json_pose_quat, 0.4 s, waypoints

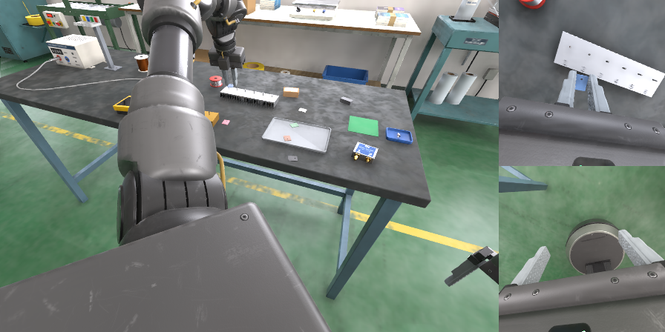R 456 25 821, 0 0 -100, 0 -100 0, 110. L 358 864 873, 17 20 -97, 78 -63 1, 19. Camera 84 77 1218, 30 68 -67, 92 -40 0
{"right": {"position": [0.456, 0.025, 0.821], "rotation": [0.000, 1.000, 0.000, 0.001], "gripper": 0.110}, "left": {"position": [0.358, 0.864, 0.873], "rotation": [0.054, -0.894, -0.429, -0.119], "gripper": 0.019}}

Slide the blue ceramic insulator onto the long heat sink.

{"right": {"position": [0.456, 0.025, 0.820], "rotation": [0.000, 1.000, 0.000, 0.000]}, "left": {"position": [0.363, 0.915, 0.857], "rotation": [0.052, -0.918, -0.371, -0.127], "gripper": 0.010}}
